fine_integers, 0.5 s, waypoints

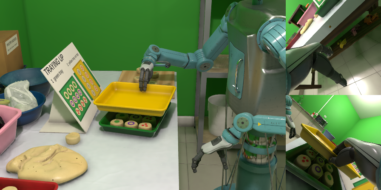R 507 -100 885, 18 53 -83, 26 79 56, 0, tips 15 42 123, 21 53 125, 5 53 126. L 275 240 695, 0 0 -100, -100 0 0, 96, tips 15 12 123, 21 -106 124, 4 -106 125. Base. Camera 560 1309 1449, -3 -92 -39, -100 4 -1
50677,-9986,88455,4719,28758,8736,0,1500,4193,12315,2099,5309,12512,525,5333,12594,27522,24014,69534,-22216,22210,14,9600,1518,1196,12311,2121,-10564,12425,412,-10617,12530,0,0,0

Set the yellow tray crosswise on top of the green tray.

50646,-10151,85575,4851,28587,8782,0,1893,7401,10512,1882,2653,11024,490,3584,11557,27509,24016,69538,-22215,22211,12,9600,1517,1196,12311,2121,-10563,12425,412,-10616,12531,16,4,-3
